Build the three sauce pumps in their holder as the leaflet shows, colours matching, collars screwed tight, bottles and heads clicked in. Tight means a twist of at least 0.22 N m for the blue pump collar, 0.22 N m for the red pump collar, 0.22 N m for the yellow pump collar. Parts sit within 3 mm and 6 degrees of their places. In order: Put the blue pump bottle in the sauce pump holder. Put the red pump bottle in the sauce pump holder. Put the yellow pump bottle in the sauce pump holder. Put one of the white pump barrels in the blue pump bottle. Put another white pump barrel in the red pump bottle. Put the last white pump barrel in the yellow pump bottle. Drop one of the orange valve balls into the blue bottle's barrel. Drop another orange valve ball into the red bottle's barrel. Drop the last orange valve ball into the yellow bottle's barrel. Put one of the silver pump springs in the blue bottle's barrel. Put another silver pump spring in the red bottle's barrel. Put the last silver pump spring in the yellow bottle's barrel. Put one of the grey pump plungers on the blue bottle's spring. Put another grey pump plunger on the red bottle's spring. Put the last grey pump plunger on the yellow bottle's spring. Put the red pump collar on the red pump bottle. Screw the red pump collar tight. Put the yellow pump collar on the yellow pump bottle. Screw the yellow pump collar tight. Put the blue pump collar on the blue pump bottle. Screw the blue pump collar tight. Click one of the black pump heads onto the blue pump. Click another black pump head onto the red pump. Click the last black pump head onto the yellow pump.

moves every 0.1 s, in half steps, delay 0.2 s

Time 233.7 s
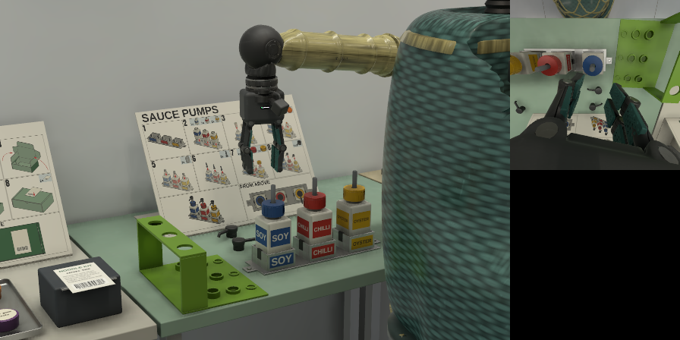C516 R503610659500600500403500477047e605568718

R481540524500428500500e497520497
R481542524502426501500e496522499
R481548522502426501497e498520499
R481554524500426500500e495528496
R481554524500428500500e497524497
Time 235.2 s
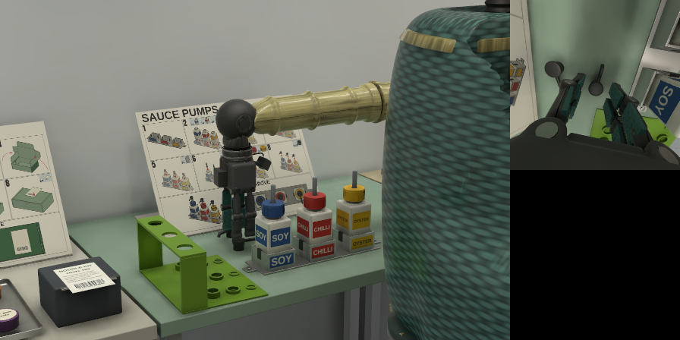C516 R490649675500600500538500408043e602586716

hold
hold
R501514496500500500503
R503530497500498500500
R502536499
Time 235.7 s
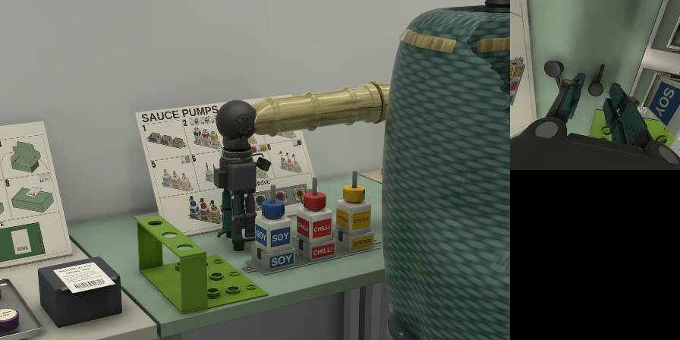C516 R490650675500600500539500408043e602587716

R500528500
R501516498
R501506498
hold
R500500500500500500460
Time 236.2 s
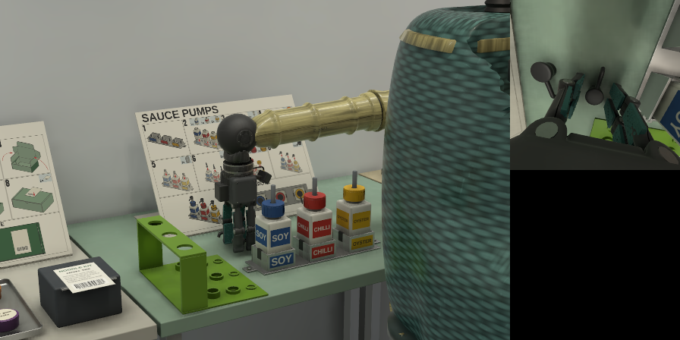C516 R490657675500600500540500408047e602590716

R500500500500500500460
R500500500500500500460
R500500500500500500474
hold
hold
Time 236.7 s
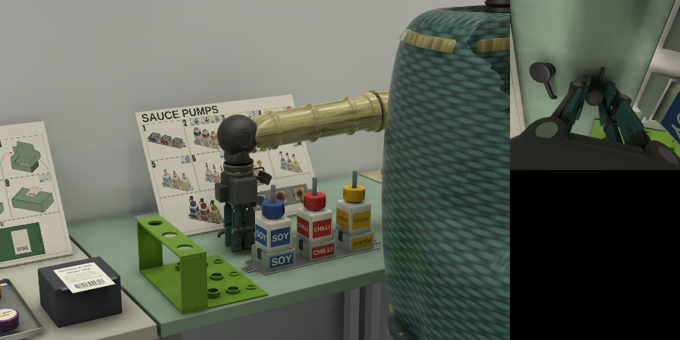C516 R490657675500600500540500408025e602590716

hold
hold
R501480498500502500500e500500500
R501458496500506500500
R507434490500514500500
R511412484500522500500
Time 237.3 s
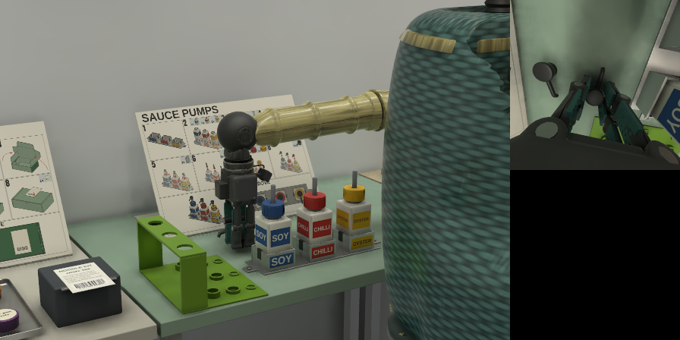C516 R490654675500600500539500408024e602590716

R514400479500530500500e504454507
R517398478500534500500e501458504
R518398474500538500500e503452505
R518398472498540499500e498448501
R524406467499548498500e499452504
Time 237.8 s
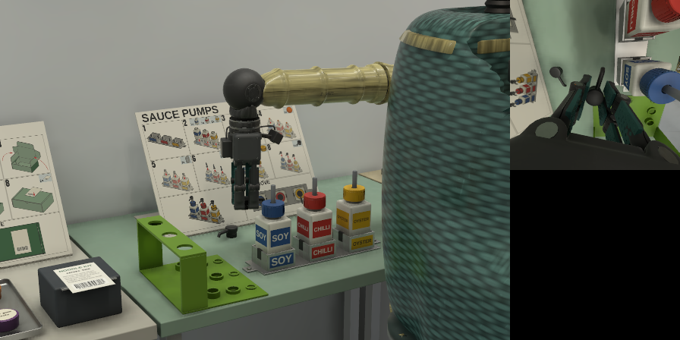C516 R494629670499600500514501401024e603579718

R527418462501558498500e499456502
R531446457500566500500e506470502
R534468455498570499500e508480502
R534494454498570499500e508494502
R531506457500568500500e504498501
